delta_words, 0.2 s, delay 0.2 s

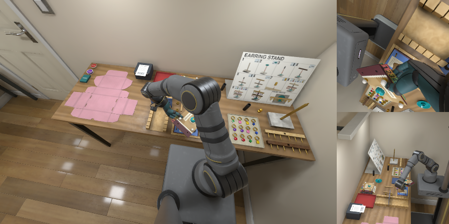R 67 575 303, 90 7 -42, -5 100 6, 9, tips 13 31 103, 18 52 105, 3 53 105. Base. Head 9 60. Camera 708, 0 86 50, 100 0 0

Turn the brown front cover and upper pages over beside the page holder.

R left 32 up 4 near 12 tipaway 2 ccw 33 tipleft 1 close 9t503518492i499489496m500494498 B500500500
